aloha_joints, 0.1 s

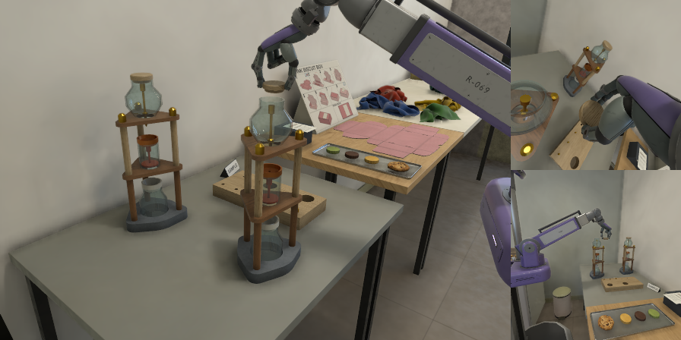R joints 3 118 61 0 -81 -1, 640 -14 417, 1 -1 -100, 100 -3 1, 49, tips 15 13 122, 24 76 123, 6 78 123, -8 28 65, -17 31 56. Torso joints 602. Base. Camera 355 849 587, 32 -86 -40, -93 -36 2
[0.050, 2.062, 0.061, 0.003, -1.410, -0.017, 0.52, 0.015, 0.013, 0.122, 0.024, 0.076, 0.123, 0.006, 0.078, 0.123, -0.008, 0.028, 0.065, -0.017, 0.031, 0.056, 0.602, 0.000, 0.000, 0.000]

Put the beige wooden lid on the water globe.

[-0.051, 2.114, 0.061, -0.040, -1.469, 0.066, 0.36, 0.015, 0.024, 0.120, 0.023, 0.069, 0.123, 0.006, 0.071, 0.122, -0.008, 0.029, 0.063, -0.016, 0.031, 0.057, 0.602, 0.000, 0.000, 0.000]
